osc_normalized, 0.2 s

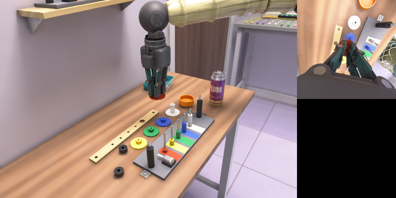R 774 -9 138, 1 0 -100, -99 -15 -1, 12. Camera 294 456 488, 65 -57 -50, -69 -72 -6

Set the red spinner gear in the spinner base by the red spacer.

[-0.229, 0.186, 0.001, 0.000, 0.000, 0.000, 1.00]
